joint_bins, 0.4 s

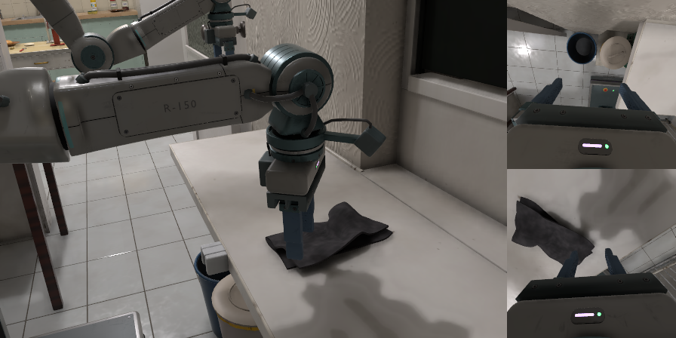R joints 4 40 87 43 -89 36, 484 -519 870, 4 6 -100, -61 -79 -7, 51. L joints 25 0 89 0 -114 0, 600 239 952, 0 0 -100, 0 -100 0, 110. Torso joints 895. Camera 276 -995 1185, 28 88 -39, 94 -32 -6

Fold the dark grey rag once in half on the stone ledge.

126 122 115 126 144 119 104 128 128 128 128 128 128 255 128
